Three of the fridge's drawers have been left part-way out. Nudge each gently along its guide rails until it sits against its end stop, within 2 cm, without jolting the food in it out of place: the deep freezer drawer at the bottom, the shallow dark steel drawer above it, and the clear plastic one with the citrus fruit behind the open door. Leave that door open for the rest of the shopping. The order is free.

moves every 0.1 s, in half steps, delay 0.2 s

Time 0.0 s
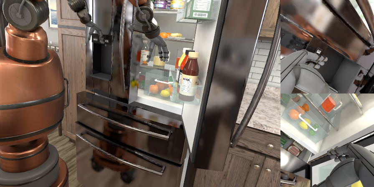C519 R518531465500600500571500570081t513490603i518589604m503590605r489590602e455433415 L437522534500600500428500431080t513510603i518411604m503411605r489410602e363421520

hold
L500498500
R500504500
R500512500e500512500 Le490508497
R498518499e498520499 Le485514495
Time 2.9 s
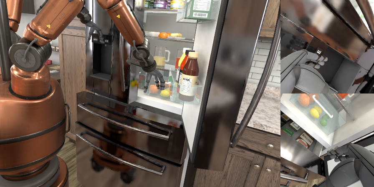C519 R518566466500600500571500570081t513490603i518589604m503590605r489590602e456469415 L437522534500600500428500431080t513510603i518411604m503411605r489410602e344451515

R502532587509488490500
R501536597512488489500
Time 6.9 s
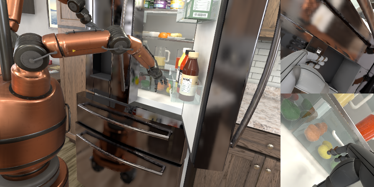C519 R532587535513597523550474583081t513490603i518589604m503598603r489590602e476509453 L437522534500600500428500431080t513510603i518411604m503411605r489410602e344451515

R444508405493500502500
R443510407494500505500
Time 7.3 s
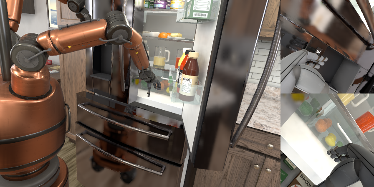C519 R519588514511598518551478583081t513489603i518589604m503590605r489590602e477499434 L437522534500600500428500431080t513510603i518411604m503411605r489410602e344451515

R444510403494498505500e487476421
R442510404494500505500e483478426
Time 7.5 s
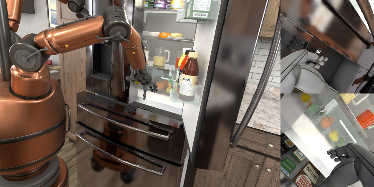C519 R515589506510598517551480584081t513489603i518589604m503590605r489590602e477497424 L437522534500600500428500431080t513510603i518411604m503411605r489410602e344451515

R443510407492500504500e479482426
R446512405492500504500e477486428
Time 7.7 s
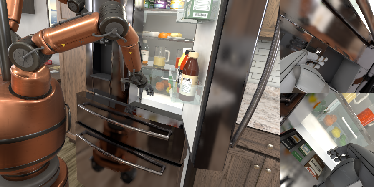C519 R509590495509599515551483584081t513489603i518589604m503590605r489590602e475494416 L437522534500600500428500431080t513510603i518411604m503411605r489410602e344451515

R446518405494500505500e476490430
R445522407494500505500e475496432
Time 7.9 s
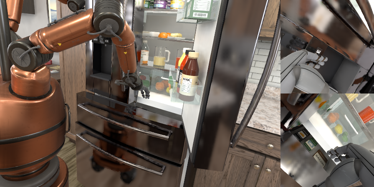C519 R503592485508599512551486585081t513489603i518589604m503590605r489590602e472492408 L437522534500600500428500431080t513510603i518411604m503411605r489410602e344451515

R446534410494500505500
R449544415494500505500
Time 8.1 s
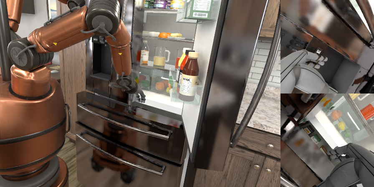C519 R496594474506599510551488585081t513489603i518589604m503590605r489590602e469492400 L437522534500600500428500431080t513510603i518411604m503411605r489410602e344451515

R456558426494500505500
R467572439494500505500
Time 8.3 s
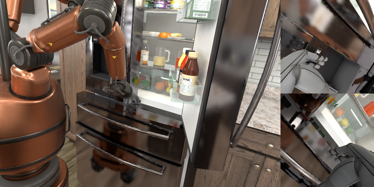C519 R491599465505600508552490585081t513489603i518589604m503590605r489590602e467494393 L437522534500600500428500431080t513510603i518411604m503411605r489410602e344451515

R477586459494498505500
R488594477493500502500
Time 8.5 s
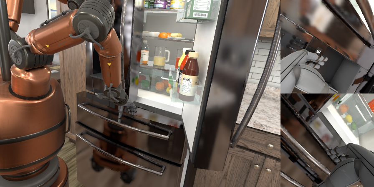C519 R487606458503600506552493585081t513489603i518589604m503590605r489590602e467500388 L437522534500600500428500431080t513510603i518411604m503411605r489410602e344451515

R497596495493500502500
R505590506495500503500
